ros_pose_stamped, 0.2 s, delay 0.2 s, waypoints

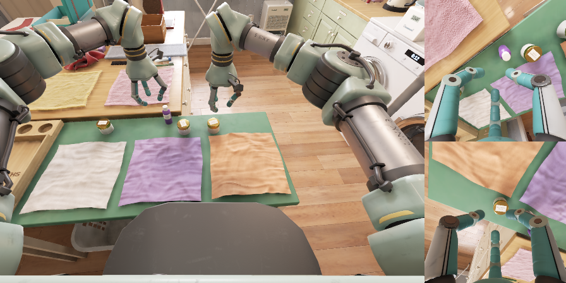R 594 -27 140, 0 0 -100, 1 100 0, 44, tips 0 -30 147, 26 15 147, -26 15 146. L 625 219 140, 0 0 -100, -1 -100 0, 44, tips 0 30 147, 26 -15 147, -26 -15 147. Base. Head 0 52. Camera 103 0 552, 62 0 -79, 0 -100 0
right_pose: {position: {x: 0.5943, y: -0.0267, z: 0.1396}, orientation: {x: -0.004, y: -1.000, z: -0.001, w: 0.002}}
right_gripper: {position: 0.0442}
right_thumb: {thumb_x: 0.0000, thumb_y: -0.0301, thumb_z: 0.1465}
right_index: {index_x: 0.0265, index_y: 0.0150, index_z: 0.1468}
right_middle: {middle_x: -0.0258, middle_y: 0.0148, middle_z: 0.1462}
left_pose: {position: {x: 0.6254, y: 0.2187, z: 0.1402}, orientation: {x: 1.000, y: -0.006, z: 0.001, w: 0.000}}
left_gripper: {position: 0.0443}
left_thumb: {thumb_x: 0.0000, thumb_y: 0.0299, thumb_z: 0.1467}
left_index: {index_x: 0.0264, index_y: -0.0149, index_z: 0.1468}
left_middle: {middle_x: -0.0260, middle_y: -0.0153, middle_z: 0.1466}
base: {forward: 0.0000, left: 0.0000, turn_left: 0.000}
head: {pan: 0.001, tilt: 0.900}

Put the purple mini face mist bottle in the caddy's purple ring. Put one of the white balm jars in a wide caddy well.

right_pose: {position: {x: 0.5945, y: -0.0231, z: 0.1364}, orientation: {x: -0.004, y: -1.000, z: -0.001, w: 0.000}}
right_gripper: {position: 0.0536}
right_thumb: {thumb_x: 0.0000, thumb_y: -0.0381, thumb_z: 0.1465}
right_index: {index_x: 0.0325, index_y: 0.0190, index_z: 0.1468}
right_middle: {middle_x: -0.0328, middle_y: 0.0189, middle_z: 0.1462}
left_pose: {position: {x: 0.6256, y: 0.2172, z: 0.1377}, orientation: {x: 1.000, y: -0.005, z: 0.001, w: 0.001}}
left_thumb: {thumb_x: 0.0000, thumb_y: 0.0305, thumb_z: 0.1466}
left_index: {index_x: 0.0265, index_y: -0.0149, index_z: 0.1467}
left_middle: {middle_x: -0.0265, middle_y: -0.0155, middle_z: 0.1466}
base: {forward: -0.0001, left: 0.0005, turn_left: 0.001}
